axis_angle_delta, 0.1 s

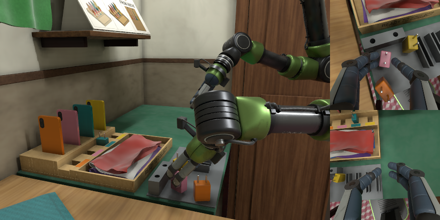R 415 -138 157, 53 -14 -84, -26 -97 0, 14, tips 0 -16 145, 12 15 146, -12 15 147. L 462 154 48, 45 -36 -82, -62 -79 1, 27, tips 0 23 146, 12 -21 147, -12 -22 147. Base. Camera 467 710 350, 6 -97 -25, -100 -6 -1

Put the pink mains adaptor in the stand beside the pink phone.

right position: 0.0 0.0 0.0; gripper: 1.5; thumb: 0.0 0.0 0.0; index: 0.0 0.0 0.0; middle: 0.0 0.0 0.0
left position: 0.0 0.0 -0.4; gripper: 2.7; thumb: 0.0 0.0 0.0; index: 0.0 0.1 0.0; middle: 0.0 0.0 0.0
base: 0.0 0.0 0.0
